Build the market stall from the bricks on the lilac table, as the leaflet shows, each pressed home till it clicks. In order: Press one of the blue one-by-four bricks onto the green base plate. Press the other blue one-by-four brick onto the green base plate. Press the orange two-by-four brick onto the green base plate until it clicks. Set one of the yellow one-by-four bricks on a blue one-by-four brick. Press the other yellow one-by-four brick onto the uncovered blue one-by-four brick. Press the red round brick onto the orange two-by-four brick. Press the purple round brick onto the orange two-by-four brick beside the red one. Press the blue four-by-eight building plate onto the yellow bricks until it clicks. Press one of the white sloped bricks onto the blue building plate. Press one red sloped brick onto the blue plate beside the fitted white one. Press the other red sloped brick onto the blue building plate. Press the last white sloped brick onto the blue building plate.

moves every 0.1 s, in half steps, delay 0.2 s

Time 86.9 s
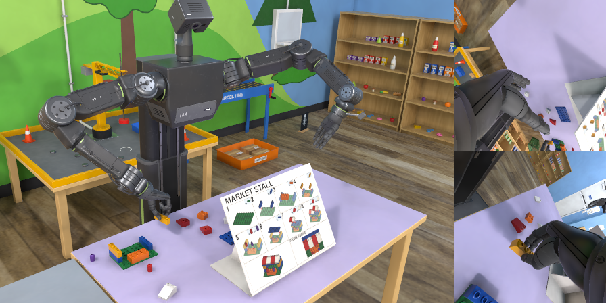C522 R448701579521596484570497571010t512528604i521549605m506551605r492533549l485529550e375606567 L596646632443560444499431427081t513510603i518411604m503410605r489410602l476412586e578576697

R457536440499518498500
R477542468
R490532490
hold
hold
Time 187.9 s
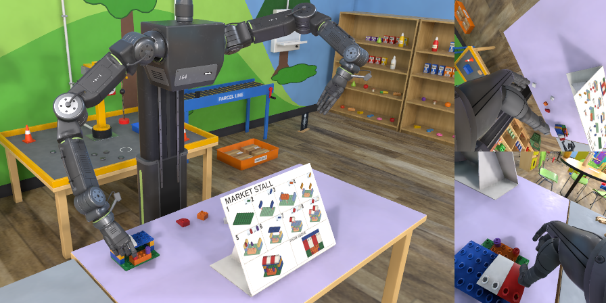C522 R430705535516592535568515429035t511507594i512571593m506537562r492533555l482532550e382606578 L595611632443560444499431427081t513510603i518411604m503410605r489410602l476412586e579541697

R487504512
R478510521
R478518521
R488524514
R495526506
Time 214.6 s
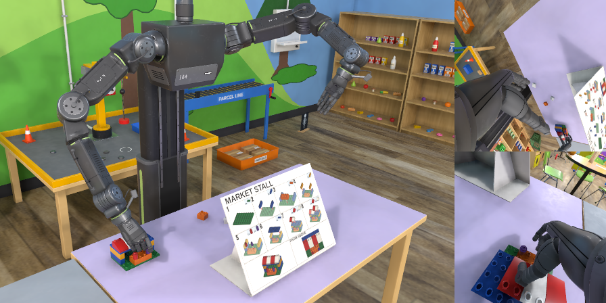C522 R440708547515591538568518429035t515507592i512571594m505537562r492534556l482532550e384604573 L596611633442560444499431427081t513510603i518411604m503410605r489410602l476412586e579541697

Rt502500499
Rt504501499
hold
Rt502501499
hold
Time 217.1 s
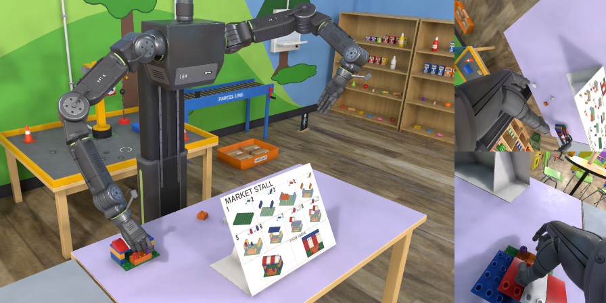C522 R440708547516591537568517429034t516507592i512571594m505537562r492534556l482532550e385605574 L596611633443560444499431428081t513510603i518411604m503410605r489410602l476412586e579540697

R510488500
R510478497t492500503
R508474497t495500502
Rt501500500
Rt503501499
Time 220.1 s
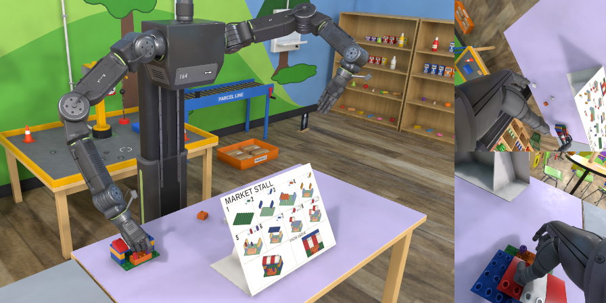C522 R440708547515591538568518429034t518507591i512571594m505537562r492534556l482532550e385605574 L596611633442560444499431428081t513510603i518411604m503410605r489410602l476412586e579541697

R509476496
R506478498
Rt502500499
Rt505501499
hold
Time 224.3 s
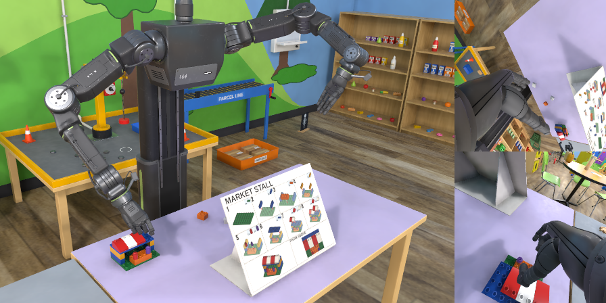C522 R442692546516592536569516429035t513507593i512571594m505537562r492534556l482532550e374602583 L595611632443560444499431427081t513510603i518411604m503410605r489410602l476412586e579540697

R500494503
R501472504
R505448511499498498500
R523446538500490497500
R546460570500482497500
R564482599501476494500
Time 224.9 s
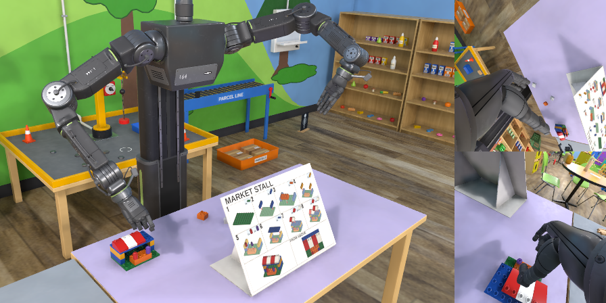C522 R442687547516592536569515429035t513507593i512571594m505537562r492534556l482532550e372599582 L595611632443560444499431427081t513510603i518411604m503410605r489410602l476412586e579540697

R575496614500474493500
R579506620500472493500
R581510622500472493500
R581512622500472493500
R581512622501470494500
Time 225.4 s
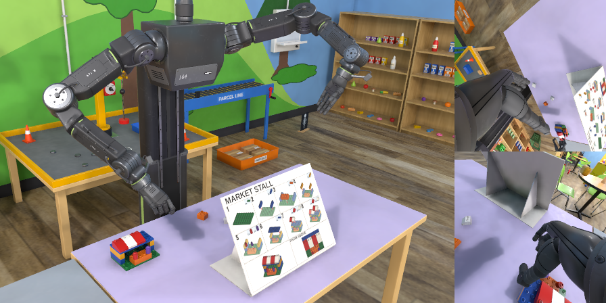C522 R456685567513591538580513442035t513507593i512571594m505537562r492534556l482532550e372601585 L596611632443560444499431427081t513510603i518411604m503410605r489410602l476412586e579540697

R582512621501470494500
R581514619501472494500
R581512622503472493500
R579512620503472493500
R579512620503472493500e562564549
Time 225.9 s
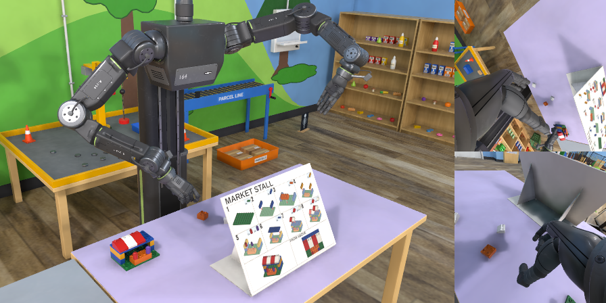C522 R473688592509591541591510460035t513507593i512571594m505537562r492534556l482532550e379615594 L596611632443560444499431427081t513510603i518411604m503410605r489410602l476412586e579540697

R579514620503472493500
R579512620503472493500
R581512622503470493500
R579512620503472493500
R579512620503472493500
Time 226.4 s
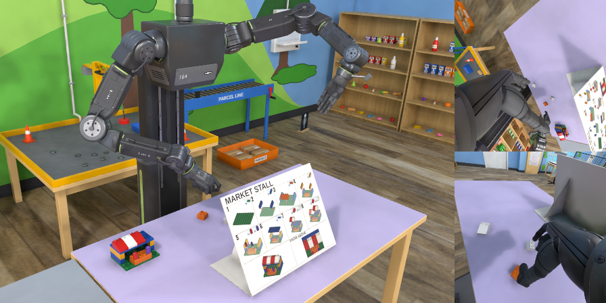C522 R489691617504590544597506479035t513507593i512571594m505537562r492534556l482532550e392628604 L596611632443560444499431427081t513510603i518411604m503410605r489410602l476412586e579540697

R579512620503472493500
R579512620504472495500
R577516617504472495500
R574520609504474495500
R558538587502480496500
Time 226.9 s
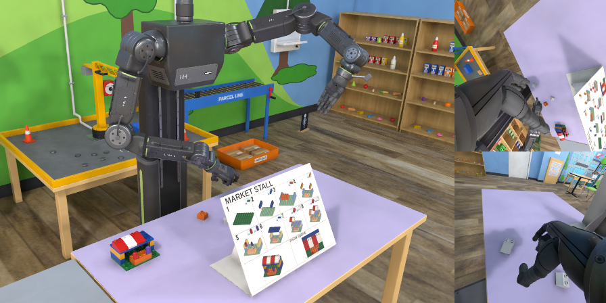C522 R506694641498589546600502499035t513507593i512571594m505537562r492534556l482532550e410637612 L596611633443560444499431427081t513510603i518411604m503410605r489410602l476412586e579540697

R538554559500486497500
R518564532
R507566513
R500566503
R497564500
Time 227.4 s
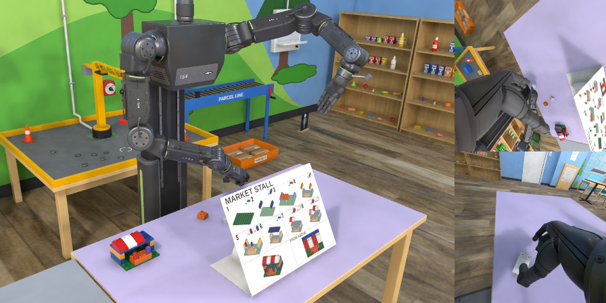C522 R516704656494588546599501511035t513507593i512571594m505537562r492534556l482532550e427640618 L596611633443560444499431427081t513510603i518411604m503410605r489410602l476412586e579540697

R496560498
R499554498
R499538498
hold
hold
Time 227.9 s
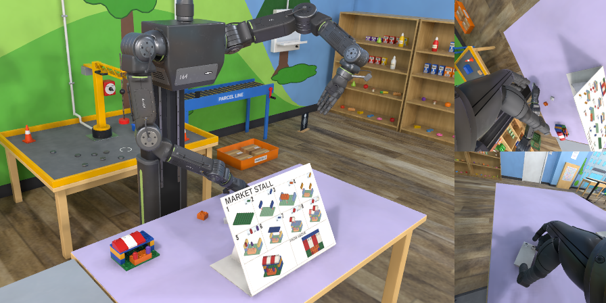C522 R516716656494588547599501511035t513507593i512571594m505537562r492534556l482532550e434640617 L596611633443560444499431427081t513510603i518411604m503410605r489410602l476412586e579540697

hold
hold
hold
hold
R496498498
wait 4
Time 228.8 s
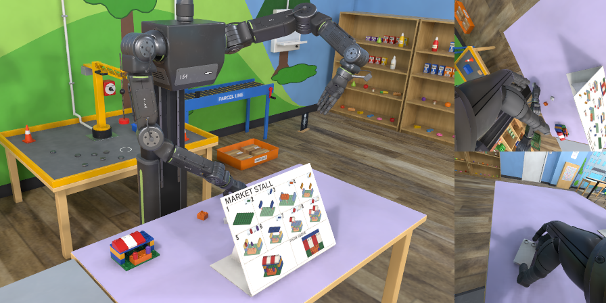C522 R516718656494588546599500511035t513507593i512571594m505537562r492534556l482532550e435639617 L596611633443560444499431427081t513510603i518411604m503410605r489410602l476412586e579540697

R498510501
R498520501
R498526501502500499500
R498524501
hold
R497508500t501500500
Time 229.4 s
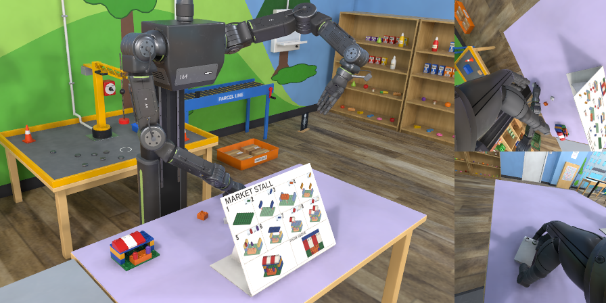C522 R516721656494588547599500511035t513507593i512571594m505537562r492534556l482532550e437639617 L596611633443560444499431427081t513510603i518411604m503410605r489410602l476412586e579540697

Ri500501501
Rt500500501
hold
Ri499502501
Rt498506499i499496499
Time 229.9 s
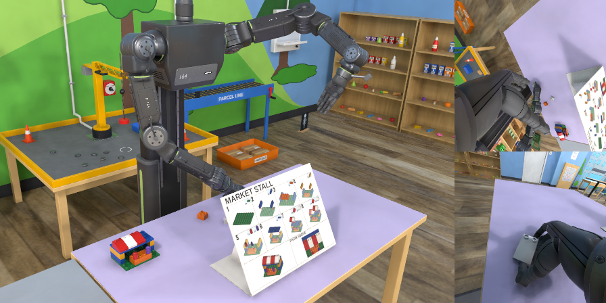C522 R516722656495588547599500511034t515507592i514570593m505537562r492534556l482532550e439639617 L596611633443560444499431427081t513510603i518411604m503410605r489410602l476412586e579540697

Rt498506498
hold
Ri500496499
Rr500500499
Rt499504500i500494499m500500498r500500498l500501499
Rt499505500i500493499m500500497r500500497l501500498
Rl501500498
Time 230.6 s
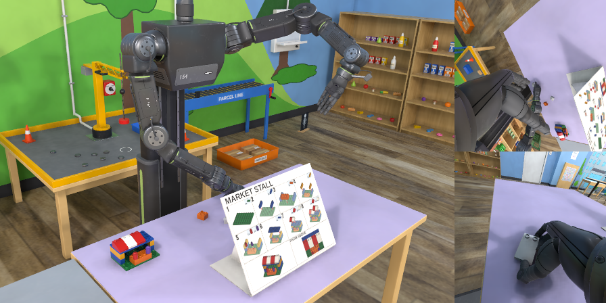C522 R516722656495588547599500511028t514512590i513568591m505537562r492534556l482532550e439639617 L596611633443560444499431427081t513510603i518411604m503410605r489410602l476412586e579540697

Rt499506499i501493499m500500497r500500498l501500498
Rr499500498l500500498
hold
Rm500500497r500500498l500500498
hold
Rr500500498l500500498
Rt499505500m500500498r500500498l501500502
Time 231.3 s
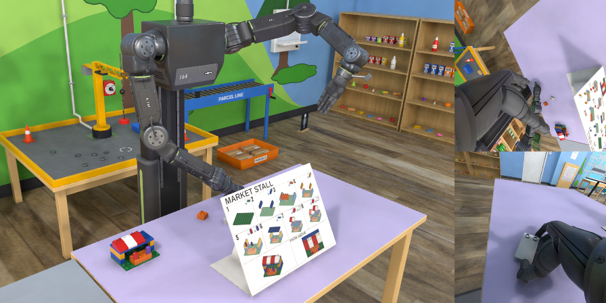C522 R516722656495588547599500511027t514513590i513568591m505537556r492534551l482533546e439639617 L596611633443560444499431427081t513510603i518411604m503410605r489410602l476412586e579540697

Rt499504500i500495500l501500502
hold
Rl501499501
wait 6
R496476501
R496450501
R497422502l500499501
R496408501
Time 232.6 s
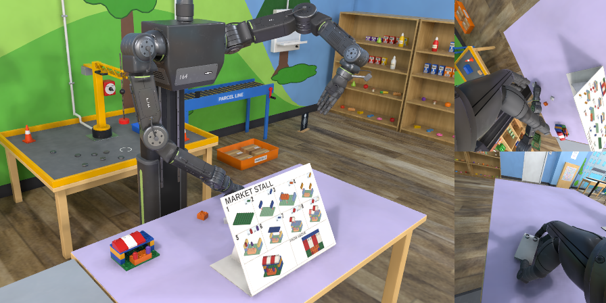C522 R516722656495588547599500511028t514512591i513568591m505537554r492534549l483532547e439639617 L596611633443560444499431427081t513510603i518411604m503410605r489410602l476412586e579540697

R494402499
R494402495500498500500l500499501
R485408479500488500500
R471418464500476500500l501500501e473494448
R457442447500464500500 L497498500
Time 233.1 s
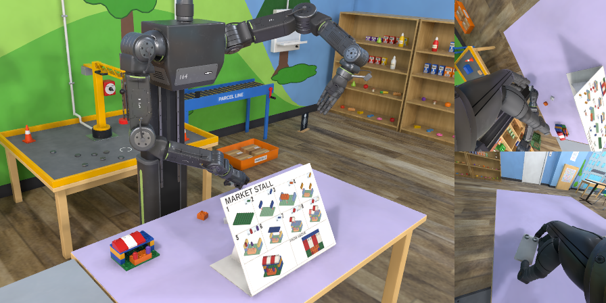C522 R516704656495588547599500511028t513512591i513568592m505537554r492534549l483531548e428640617 L596611633442560444499431427081t513510603i518411604m503410605r489410602l476412586e579540697

R449464436502456499500
R445480431502452499500
R444488429502450499500
R443490428501450502500
R441490429501450502500
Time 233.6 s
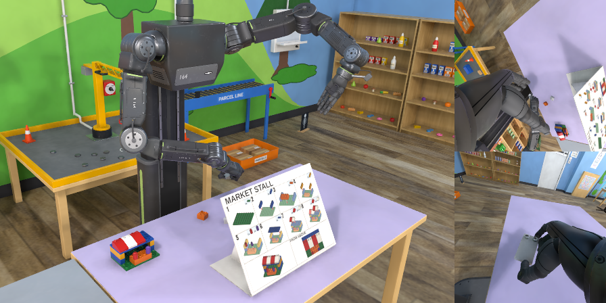C522 R508693646485588544594500534028t513512591i513568592m505537554r492534549l483530549e423637603 L596611632443560444499431427081t513510603i518411604m503410605r489410602l476412586e579540697

R443490428501452502500
R441492429503452500500
R441492429502450499500
R440492427502450499500
R442494426500450500500e512466442
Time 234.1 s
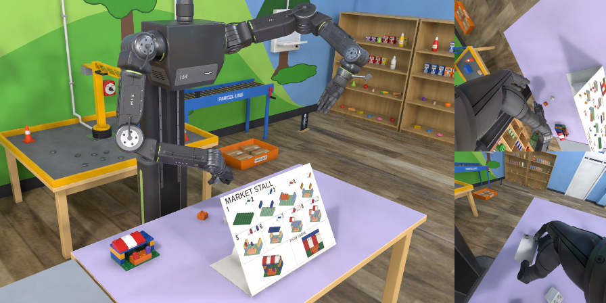C522 R496691631470588536577500563028t513512591i513568592m505537554r492534549l483530549e423632588 L596611633443560444499431427081t513510603i518411604m503410605r489410602l476412586e579540697

R443494428501450502500e519458434
R443496428501450502500e524452431
R441496429501450502500e525450432
R441498429500452500500e524448438
R440498427498452501500e525448442
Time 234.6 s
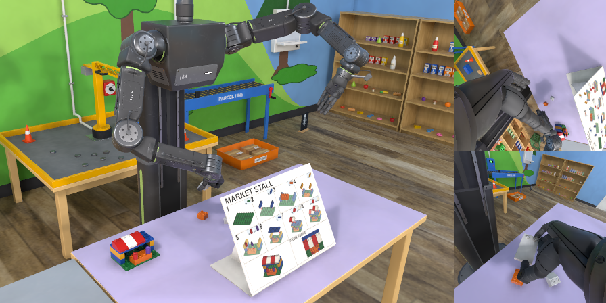C522 R484690617460588525551499586028t513512591i513568592m505537554r492534549l483530549e425625577 L596611633443560444499431427081t513510603i518411604m503410605r489410602l476412586e579540697

R440498427498452501500e527448448
R440500427498450501500e528450453
R440500427501450502500e528450457
R440502427501450502500e529452462
R440502430501452502500e529452465
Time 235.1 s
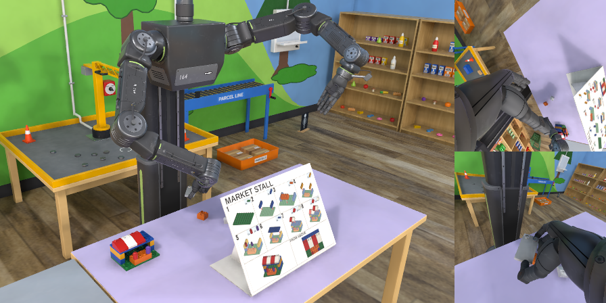C522 R472690602454588509519499598028t513512591i513568592m505537554r492534549l483530549e429615565 L596611632443560444499431427081t513510603i518411604m503410605r489410602l476412586e579540697

R440504430498452501500e529452469
R440504430498452501500e529454472
R438504428498450501500e528456475
R438504428500450500500e528456477
R438506428500450500500e528458480
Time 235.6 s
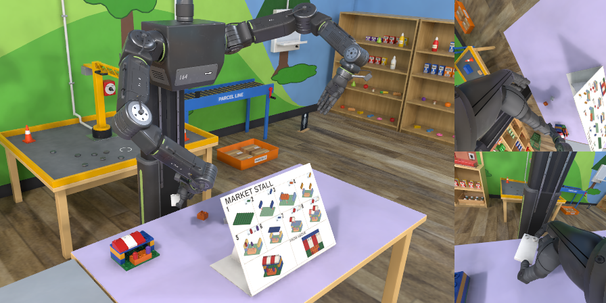C522 R460691587453588494485499599028t513512591i513568592m505537554r492534549l483530549e433605558 L596611632443560444499431427081t513510603i518411604m503410605r489410602l476412586e579540698

R440506427498450501500e518466484
R440506427498452501500e506478488
R440514430498452501500e498490494
R442524433498454501500
R454542450498464501500
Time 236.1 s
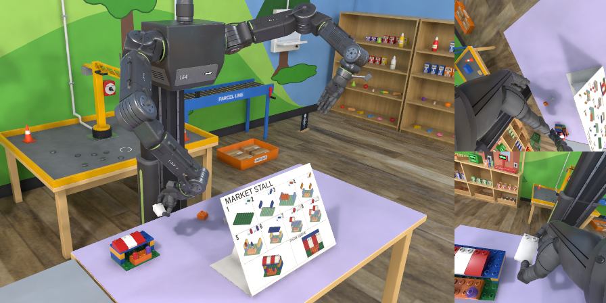C522 R449693572458588478452499588028t513512591i513568592m505537554r492534549l483530549e437597554 L596611632443560444499431427081t513510603i518411604m503410605r489410602l476412586e578541698

R471554467500476500500
R485560483
R493554493500494500500
R497536500
hold
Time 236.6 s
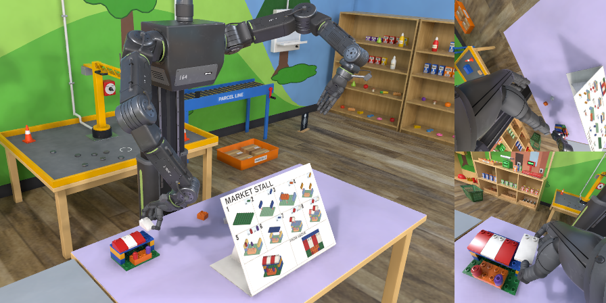C522 R440701562463588470434498575028t513512591i513568592m505537554r492534549l483530549e437601556 L596611632443560444499431427081t513510603i518411604m503410605r489410602l476412586e578541698

R498506501
hold
hold
hold
R496500498493502500500
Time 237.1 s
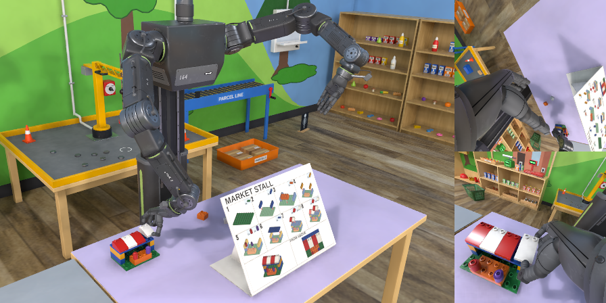C522 R440706562464588469433499574028t513512591i513568592m505537554r492534549l483530549e439605558 L596611632443560444499431427081t513510603i518411604m503410605r489410602l476412586e578541698

R494502495489504498500
R491506494490504500500
R492510496
hold
hold
hold
